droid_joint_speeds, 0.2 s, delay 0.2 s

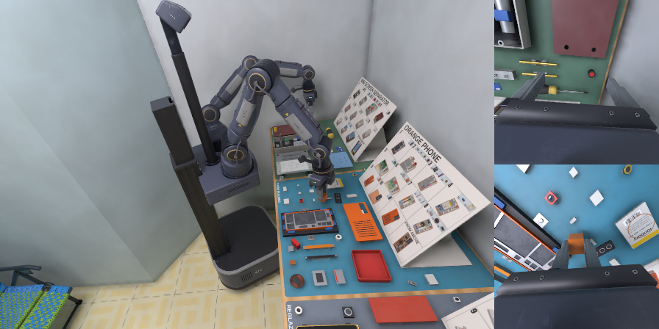R joints 19 21 -33 111 -3 36 15, 298 -483 54, 0 0 -100, 89 46 0, 25. L joints -13 59 6 55 -25 74 0, 616 73 123, 0 0 -100, 42 91 0, 110. Torso joints 498. Base. Camera -136 -1088 766, 21 79 -57, 91 -37 -19

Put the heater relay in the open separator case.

[-0.39, -0.30, 0.05, -0.06, -0.31, 0.41, 0.34, 1.00, 0.00, 0.01, 0.00, -0.01, 0.00, 0.01, 0.00, 0.00, 0.000, 0.000, 0.000, 0.00]
